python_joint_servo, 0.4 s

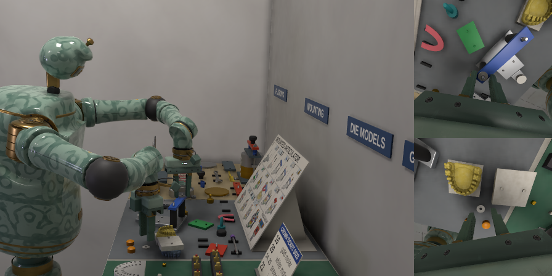R joints 91 49 -95 129 -134 102 20, 373 -178 897, 1 0 -100, 50 -86 0, 35. L joints 103 20 -98 96 -118 100 -31, 475 50 946, 0 0 -100, -97 -24 0, 28. Torso joints 295. Base. Camera 441 -1476 1426, 7 98 -19, 100 -7 3
right.servo_j([1.582, 0.850, -1.664, 2.259, -2.334, 1.779, 0.344])
right.gripper.move(0.035)
left.servo_j([1.791, 0.344, -1.711, 1.682, -2.061, 1.745, -0.533])
left.gripper.move(0.028)
torso.move(0.295)
base.move(0.000, 0.000, 0.000)

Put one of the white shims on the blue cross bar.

right.servo_j([1.577, 0.847, -1.667, 2.258, -2.340, 1.775, 0.349])
left.servo_j([1.800, 0.344, -1.709, 1.681, -2.054, 1.752, -0.538])
left.gripper.move(0.030)
